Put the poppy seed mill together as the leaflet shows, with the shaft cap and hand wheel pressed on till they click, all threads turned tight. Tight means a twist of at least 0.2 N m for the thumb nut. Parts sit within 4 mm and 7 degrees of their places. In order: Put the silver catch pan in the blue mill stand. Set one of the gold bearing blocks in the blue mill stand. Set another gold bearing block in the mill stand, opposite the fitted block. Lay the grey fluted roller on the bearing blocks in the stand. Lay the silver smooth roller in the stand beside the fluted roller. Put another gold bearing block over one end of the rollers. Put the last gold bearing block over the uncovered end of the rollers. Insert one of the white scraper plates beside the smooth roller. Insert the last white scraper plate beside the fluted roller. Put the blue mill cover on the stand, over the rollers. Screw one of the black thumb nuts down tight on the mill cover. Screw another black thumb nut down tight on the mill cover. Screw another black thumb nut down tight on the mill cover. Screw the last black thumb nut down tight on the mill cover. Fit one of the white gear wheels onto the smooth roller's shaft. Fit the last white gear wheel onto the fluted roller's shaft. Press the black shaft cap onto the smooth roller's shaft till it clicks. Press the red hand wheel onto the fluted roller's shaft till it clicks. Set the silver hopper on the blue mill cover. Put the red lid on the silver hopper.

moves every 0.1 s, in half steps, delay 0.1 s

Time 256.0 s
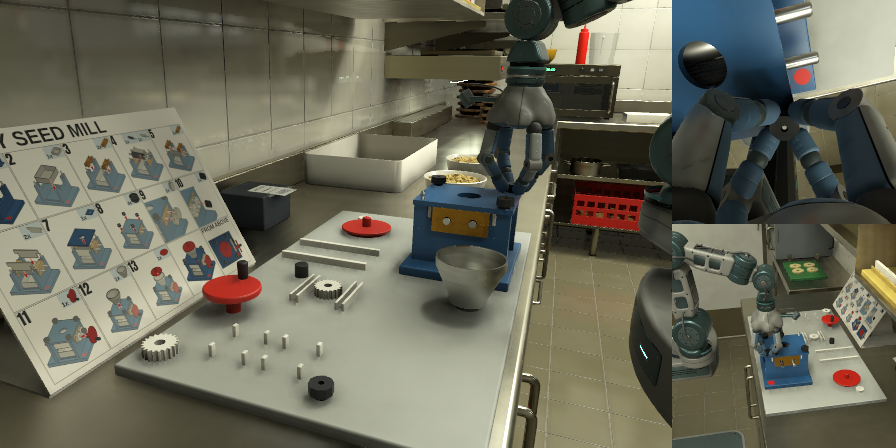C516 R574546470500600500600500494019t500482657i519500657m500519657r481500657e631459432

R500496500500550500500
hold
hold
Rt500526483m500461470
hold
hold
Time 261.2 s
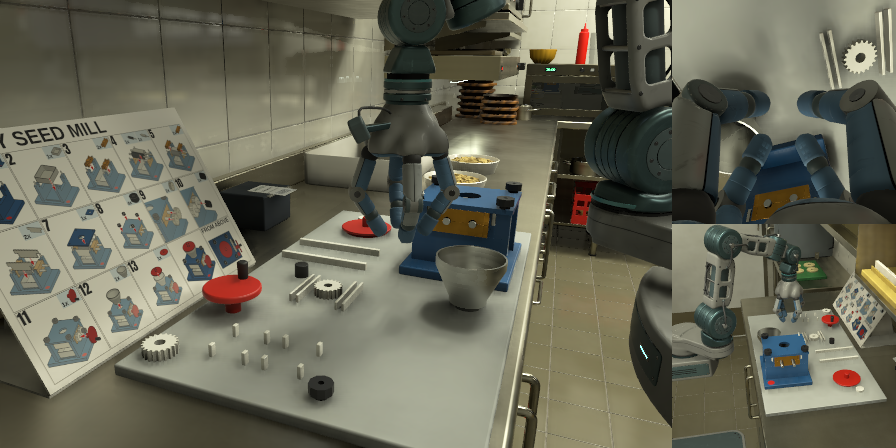C516 R517551417500600500479500598040t500470657i529500657m500529657r470500657e582462427

R448526404500416500500
R449526402500416500500
R451524399499416502500
R456524399499416502500
R457524401499418502500
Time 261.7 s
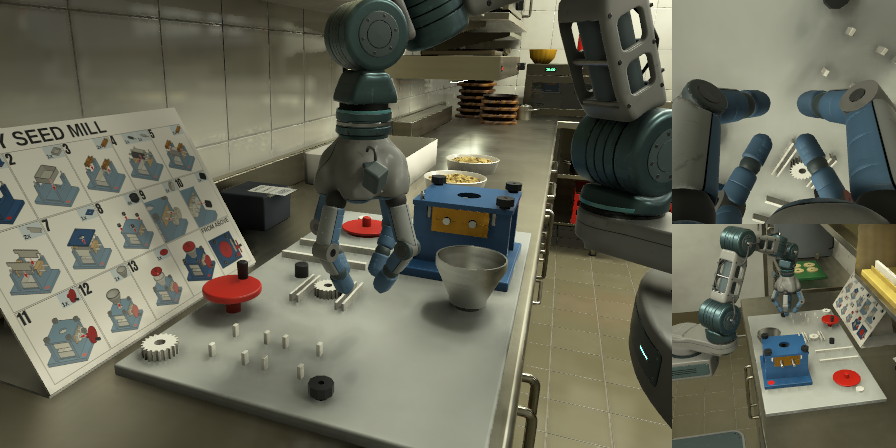C516 R503557391500600500416500554040t500470657i529500657m500529657r470500657e564468413

R462522408499426502500
R468518422499436502500
R479512444500454500500
R487508465500472500500
R493504486499488502500
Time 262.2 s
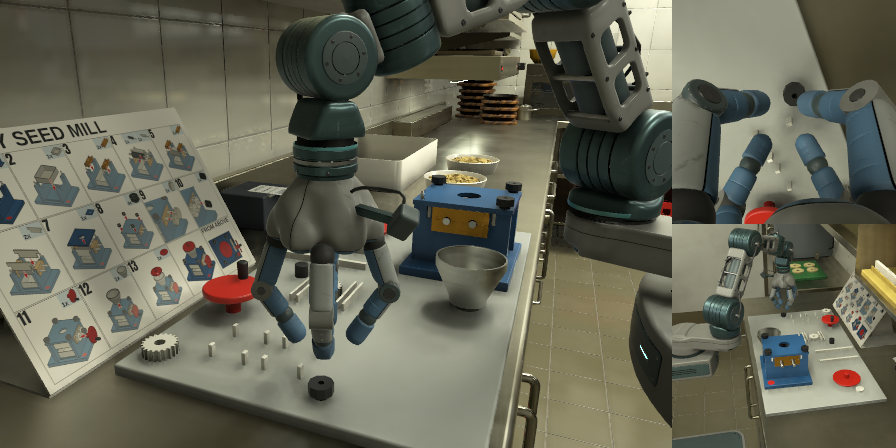C516 R495562370501600501400501499040t500470657i529500657m500529657r470500657e554473402

R498500496
hold
hold
R500508500
R500516500
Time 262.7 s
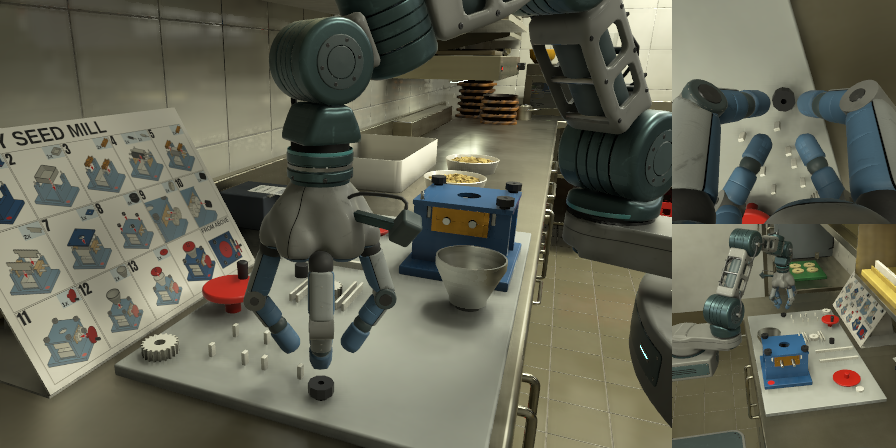C516 R494563369500600500400500496040t500470657i529500657m500529657r470500657e554473402

R502530501
R503542499
R503546499
R500540500e491522499
R499526502e494516501
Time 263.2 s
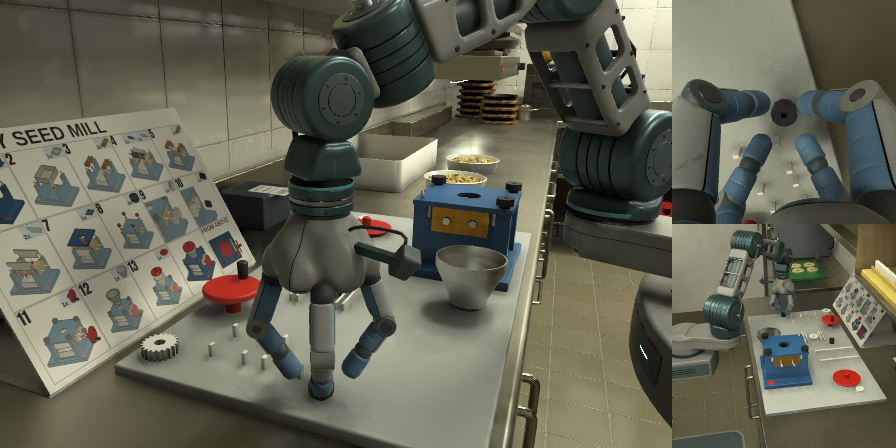C516 R495571369500600500400500496040t500470657i529500657m500529657r470500657e552475400

R501514503
hold
hold
R500500500
hold
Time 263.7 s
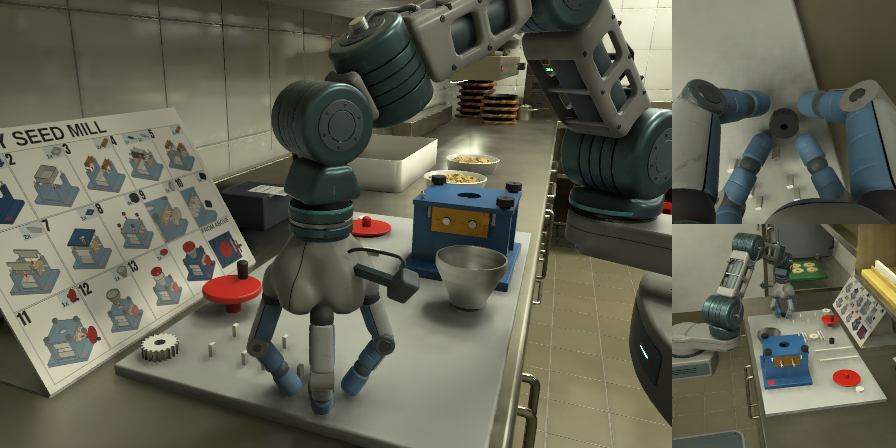C516 R494575369500600500400500496040t500470657i529500657m500529657r470500657e551478400

Rt500504500i495500500m500497500r504500500
hold
Rt500504500m500497500r504500500
Rt500504500i495500500m500497500r504500500
Rt500504500i495500500m500497500r504500500
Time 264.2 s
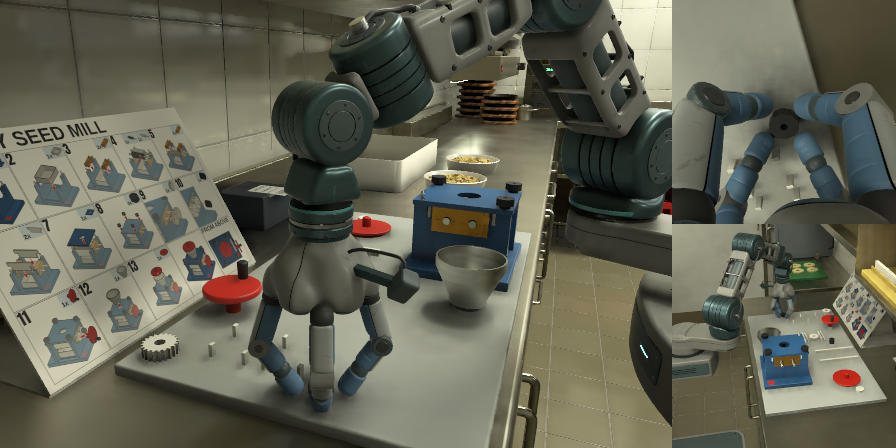C516 R494575369500600500400500496034t500474657i525500657m500527657r474500657e551478400

Rt500504500i495500500m500497500r504500500
Rt500504500i495500500m500497500r504500500
Rt500504500i495500500m500497501r504500500
Rt500499500i500500499m500497501r499500500
Rt500499500i501500500m500496501r499500500
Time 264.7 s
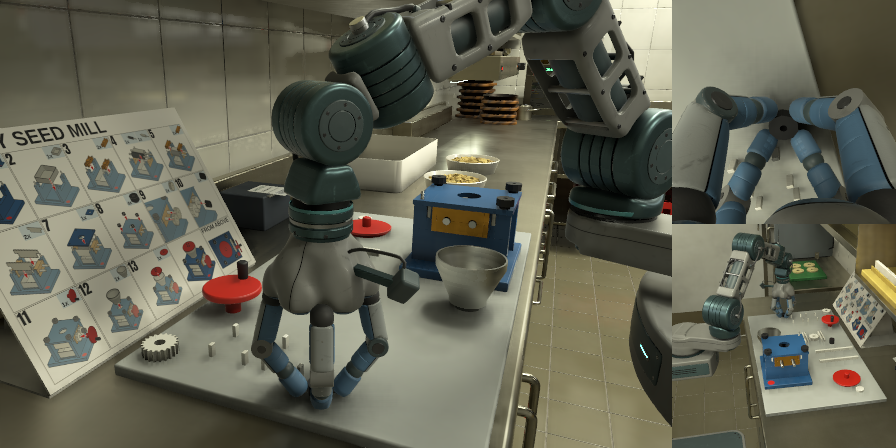C516 R494575369500600500400500496024t500479657i520500658m500523657r478500658e551478400

Rt500501500i497500499m500499500r502500499
Rt500509497i487500495m500490495r513500495
Rt500515493i478500489m500481489r522500489
Rr520500490
R500498500i480500489r520500490
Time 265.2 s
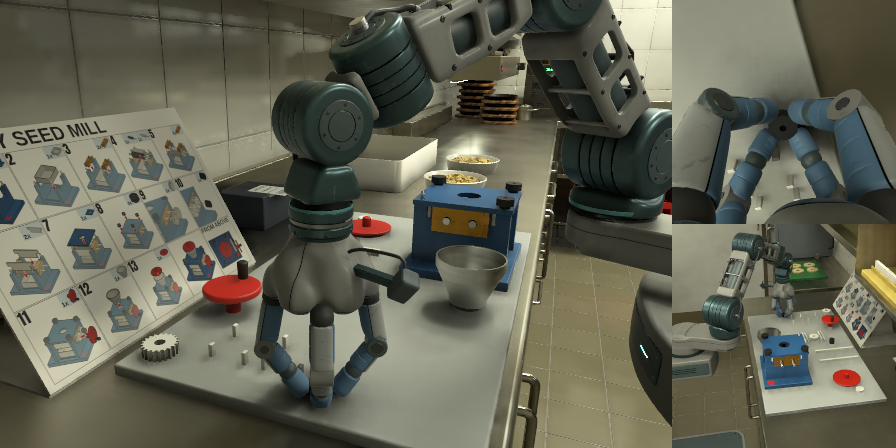C516 R494575369500600500400500496020t500480657i518500657m500520657r479500657e551478400

R500492500i480500489m500482490
R502486504500496500500i479500489m500481490r521500490
R509474520500486500500i479500488m500481489r521500489
R516464537500472500500t500513493i478500488
R526456562500452500500t500514492i477500486m500479488r523500487
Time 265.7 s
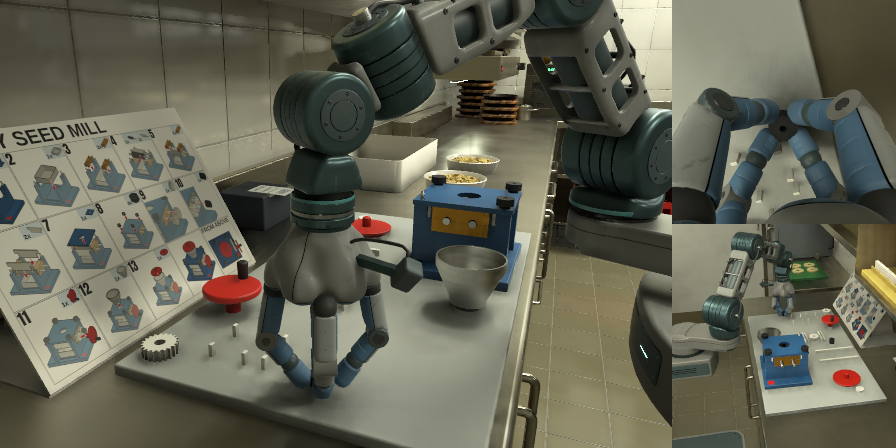C516 R495571372500600500401500489019t500481657i518500657m500519657r480500657e554475404

R535456582500436500500t500516492i474500485m500477487r525500486
R540458593501426498500t500516492i473500484m500476486r526500485
R544460598501422498500
R544460598501422498500r526501485
R543460599501422498500
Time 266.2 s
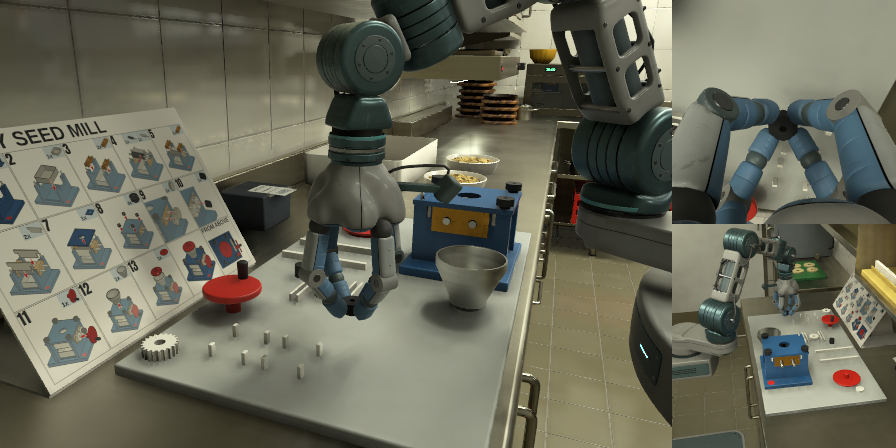C516 R506560394499600500426499433019t500481656i518500657m500519657r480500657e570466419

R541460598501420498500
R541462598501420498500
R543460599501422498500
R543460599501422498500
R543462599500420500500
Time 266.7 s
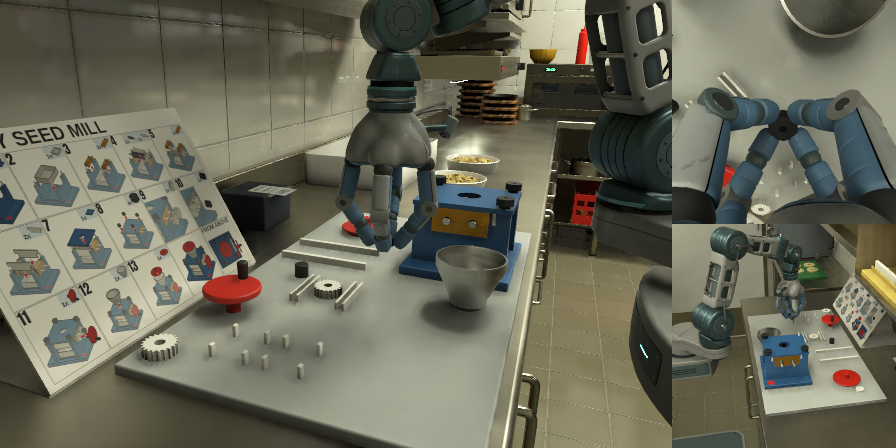C516 R517549421500600499489499401019t500481656i518500657m500519657r480500657e587462431

R541462598502420501500
R543460599503422499500i473501484r527501484
R542460597501422498500
R538462592501426498500i473501484r527501485
R535468582500434500500i473501484r527501485
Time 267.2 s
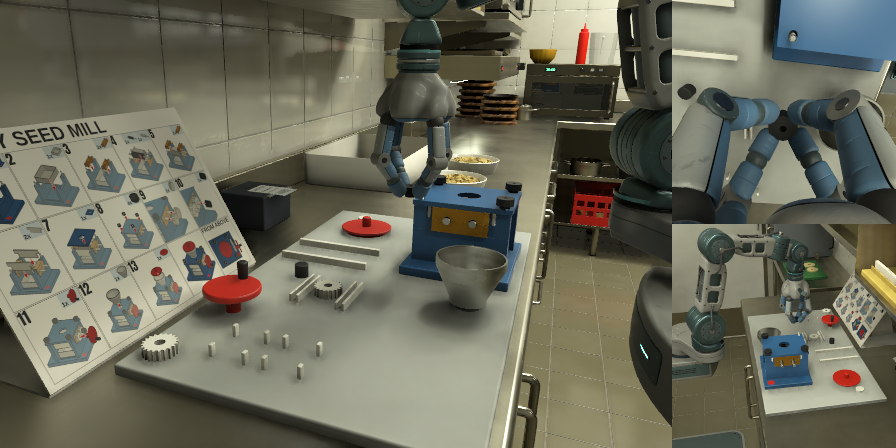C516 R527540444500600500552500415019t500481656i518500657m500519657r480500657e598460437

R526476560502452501500i473501484r527501485
R515486536503470499500i473501484r527501485
R506494516501486498500i473501484r527501485
Ri473501484r527501485
Ri473502484r527502485
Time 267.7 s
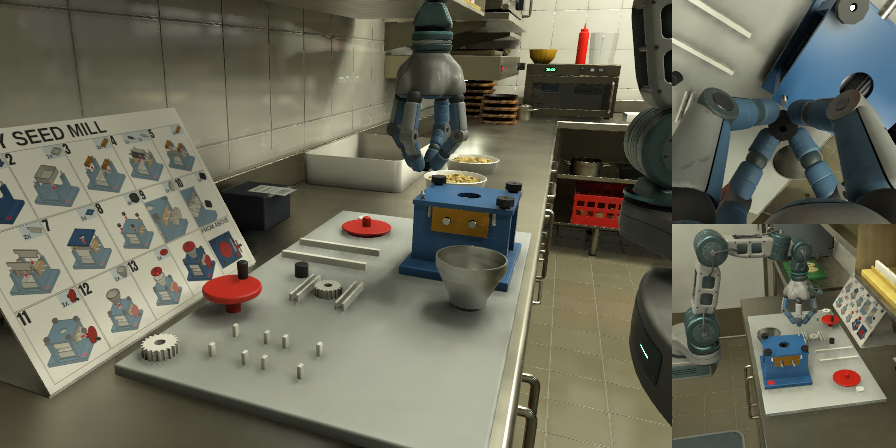C516 R533534458500600500581500441019t500481656i518500657m500519657r480500657e602460439

Ri473502484m500477487r527502485
Ri473502484r527502485
Ri473502484r527502484
R500502500i473502484r527502484
R499506502i473502484r527502484
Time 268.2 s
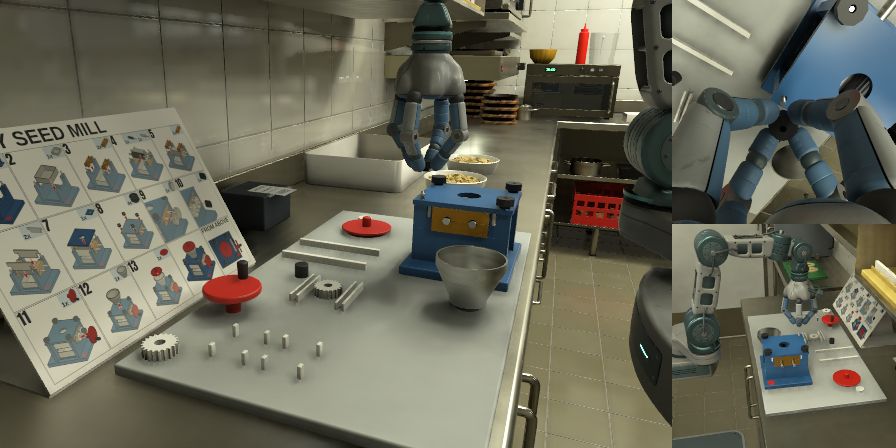C516 R533534458500600500581500441019t500481656i518500657m500519657r480500657e602460439

R499516502i473502484r527502484
R500528500i473502484r527502484
R500532500i473502484r527502484
R500532500i473502484r527502484
R500526500i473502484r527502484
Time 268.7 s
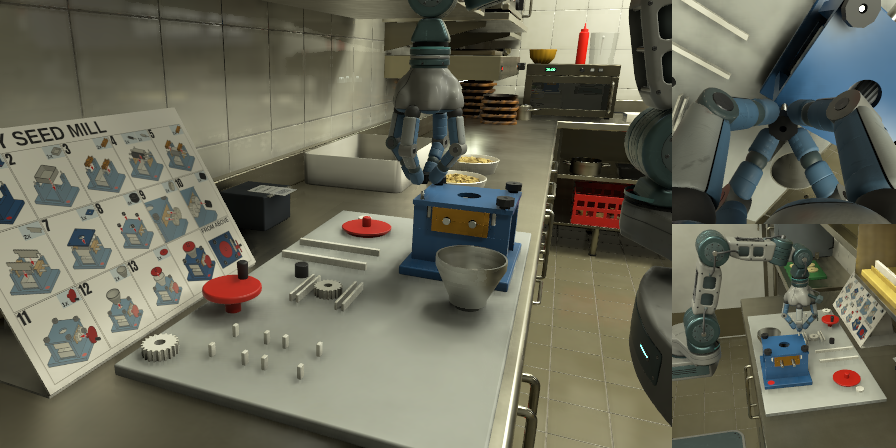C516 R533541458501600500580499441019t500481656i518500657m500519657r480500657e601460440

R500516500i473502483r527502484
Ri473502483r527502484
R500502500i473502483r527502484
Ri473502483r527502484
Ri473502483r527502484
Ri473503483r527503484
R500502500i473503483r527503484
R500506500i473503484r527503484
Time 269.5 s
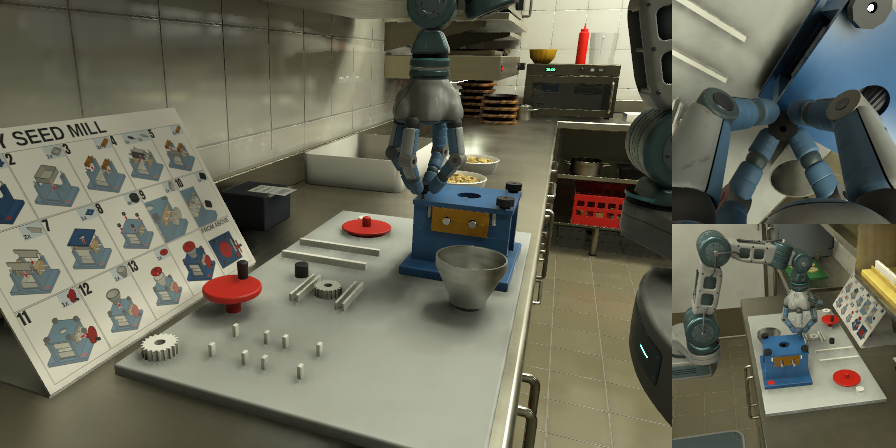C516 R533543458500600500580500441019t500481656i518500657m500519657r480500657e601461440

R500510500i473503484r527503484e502506504
R500510500i473503484r527503484
R500506500i473503484r527503484
Ri473503483r527503483
Ri473503483r527503484
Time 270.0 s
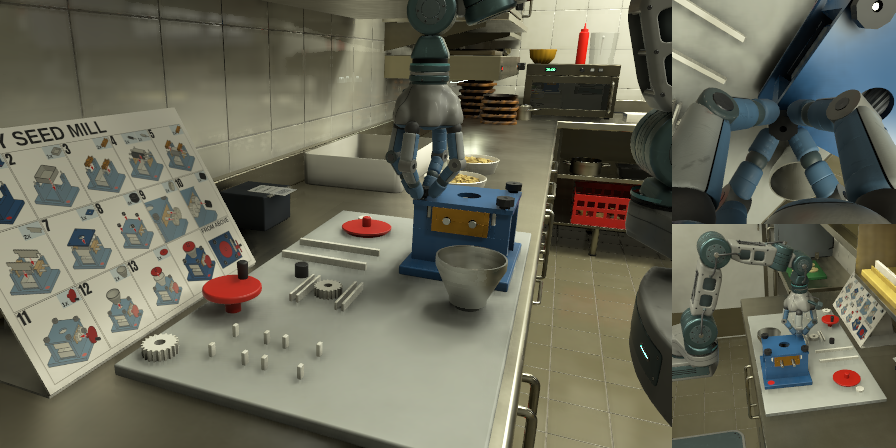C516 R533545458500600500580500441019t500481656i518500657m500519657r480500657e601461441

Ri473503483r527503484
Ri472503483m500478488r527503484
R500502500500524500500i472503483r527503484
R500502500500570500500i472503483r527503484
R500502500500606500500i472503483r527503484
R501502498500618500500i472503483r527503484
R501502498500618500500i472503483r527503484
